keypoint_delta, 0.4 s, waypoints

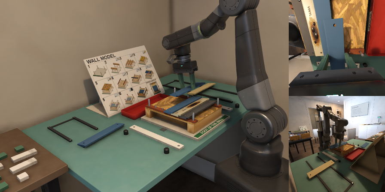R 186 425 1200, 14 98 -14, -71 19 68, 51. Base. Camera 534, -2 36 93, 100 5 0

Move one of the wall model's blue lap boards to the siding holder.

R612522620494502509509498493 B500500500
